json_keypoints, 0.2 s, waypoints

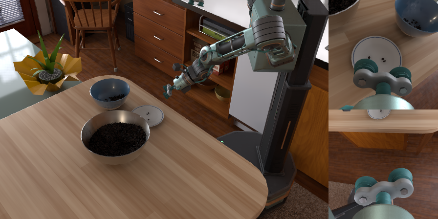R 426 -32 357, 24 55 -80, 90 -43 -3, 40. L 549 364 139, 76 4 -64, 5 -100 0, 40. Camera 526 1561 1039, 2 -77 -64, -100 -3 1
{"right": {"points": [396.6, -98.2, 452.8, 398.5, -19.5, 357.4, 452.6, -45.5, 355.9]}, "left": {"points": [457.5, 359.6, 216.0, 550.8, 334.3, 138.9, 547.7, 394.2, 138.8]}}

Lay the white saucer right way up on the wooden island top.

{"done": true}
